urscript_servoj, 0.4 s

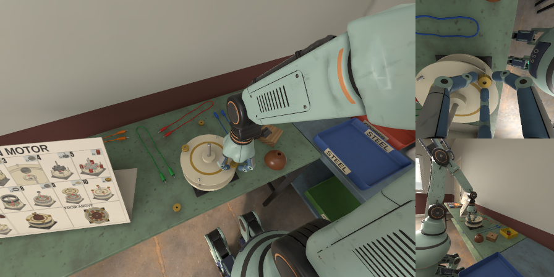R joints 2 -10 141 1 39 -154, 249 -10 105, 0 0 -100, -87 49 0, 32, tips 0 -24 146, 21 12 146, -21 12 146. Torso joints 163. Base. Head -25 55. Camera 46 179 623, 52 -24 -82, -42 -91 0
servoj([0.0407, -0.1809, 2.4562, 0.0126, 0.6760, -2.6835])
rq_move(198)
set_thumb([0.000, -0.024, 0.146])
set_index([0.021, 0.012, 0.146])
set_middle([-0.021, 0.012, 0.146])
set_torso([0.163])
set_base([0.000, 0.000, 0.0000])
set_head([-0.4367, 0.9589])

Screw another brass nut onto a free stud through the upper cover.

servoj([0.0398, -0.1806, 2.4558, 0.0109, 0.6764, -2.8871])
set_thumb([0.000, -0.023, 0.146])
set_index([0.020, 0.012, 0.146])
set_middle([-0.020, 0.012, 0.146])
set_head([-0.4393, 0.9576])
